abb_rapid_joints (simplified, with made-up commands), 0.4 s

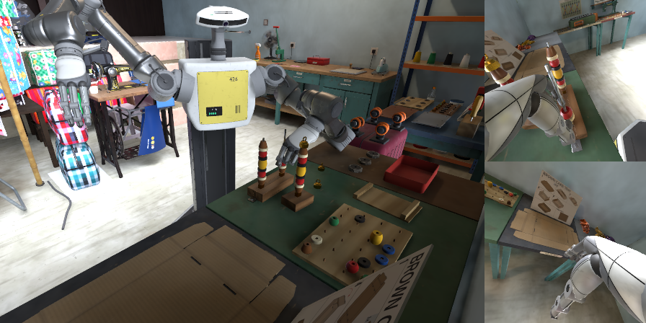R joints 29 147 -46 117 -33 34 162, 424 -474 1078, 0 0 -100, 100 0 0, 104, tips 9 -10 133, 25 112 135, 7 113 135, -11 113 131. L joints 39 40 -21 130 81 -88 24, 501 89 880, -29 -20 -93, -56 83 0, 20, tips 16 -25 122, 17 -76 123, 7 -47 72, -11 -45 64. Torso joints 582. Base. Camera 1252 -339 1305, -84 31 -44, 34 94 1
T_ROB_R: MoveAbsJ [29.4,147.0,-45.8,117.0,-32.5,34.0,162.4], v10, fine, tool0;
T_ROB_R: g_MoveTo 103.7;
T_ROB_R: Set_thumb [8.8,-10.0,133.1];
T_ROB_R: Set_index [24.9,112.3,134.9];
T_ROB_R: Set_middle [6.5,112.7,135.3];
T_ROB_R: Set_ring [-11.4,113.1,131.3];
T_ROB_L: MoveAbsJ [38.9,40.4,-21.2,129.5,81.3,-88.0,23.7], v10, fine, tool0;
T_ROB_L: g_MoveTo 20.2;
T_ROB_L: Set_thumb [15.5,-25.3,122.4];
T_ROB_L: Set_index [17.1,-76.2,123.5];
T_ROB_L: Set_middle [7.0,-47.1,72.4];
T_ROB_L: Set_ring [-10.6,-44.5,64.1];
Set_torso [581.8];
Set_base [0.0,0.0,0.0];

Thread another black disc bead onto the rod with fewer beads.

T_ROB_R: MoveAbsJ [29.5,147.1,-45.8,116.9,-32.5,34.2,162.4], v10, fine, tool0;
T_ROB_R: Set_thumb [8.8,-9.9,133.1];
T_ROB_L: MoveAbsJ [39.4,41.0,-20.4,126.9,82.6,-88.0,21.5], v40, fine, tool0;
T_ROB_L: g_MoveTo 20.4;
T_ROB_L: Set_thumb [15.4,-24.4,122.4];
T_ROB_L: Set_index [16.9,-76.6,123.4];
T_ROB_L: Set_middle [7.0,-46.5,78.9];
T_ROB_L: Set_ring [-10.6,-43.1,70.1];
Set_base [-0.1,-0.2,0.0];
